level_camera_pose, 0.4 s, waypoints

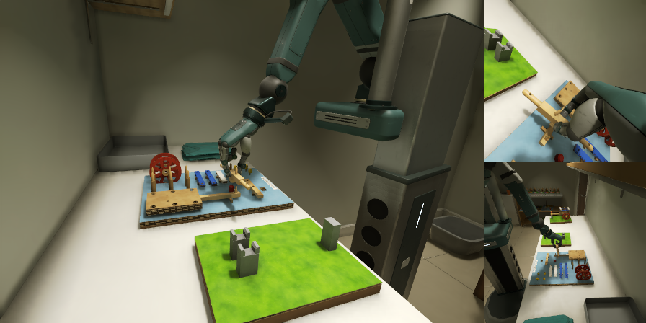R -12 218 598, 1 100 0, -90 1 -43, 4, tips 15 34 124, 15 61 125, 7 45 63. Base. Camera 326, 1 30 95, 100 -5 0
R497555400501600500410501457004t500500500i500500500m500500500 B500500500

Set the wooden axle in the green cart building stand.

R482549378500600500414500449000t501509498i502492498m500500501 B499500500
